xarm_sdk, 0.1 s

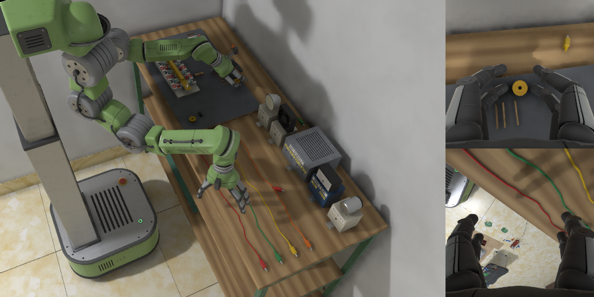R 331 -540 91, 0 -11 -99, 63 -77 9, 126, tips 18 -74 147, 18 74 147, -18 74 147, -18 -74 147. L 683 -23 44, 68 -12 -72, -17 -99 0, 40, tips 18 28 147, 18 -28 147, -18 -28 146, -18 28 146. Base. Camera -49 -1109 1206, 33 52 -78, 88 -47 6
right.set_servo_cartesian([331.0, -539.7, 91.4, 174.8, 3.9, 39.2])
right.set_gripper_position(850)
right.move_thumb(18.4, -73.8, 146.7)
right.move_index(18.4, 73.7, 146.7)
right.move_middle(-18.4, 73.7, 146.7)
right.move_ring(-18.4, -73.7, 146.7)
left.set_servo_cartesian([683.5, -23.0, 43.7, -179.8, -43.9, -9.9])
left.set_gripper_position(270)
left.move_thumb(18.4, 27.9, 146.6)
left.move_index(18.4, -28.2, 146.6)
left.move_middle(-18.4, -27.7, 146.5)
left.move_ring(-18.4, 27.7, 146.3)
base.move(0.0, 0.0, 0.0)

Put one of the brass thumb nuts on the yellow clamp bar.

right.set_servo_cartesian([330.8, -540.0, 91.3, 174.8, 3.9, 39.2])
left.set_servo_cartesian([683.2, -23.2, 39.7, -179.9, -43.9, -9.9])
left.set_gripper_position(267)
left.move_thumb(18.4, 27.6, 146.7)
left.move_index(18.4, -28.2, 146.5)
base.move(0.2, -0.2, 0.0)
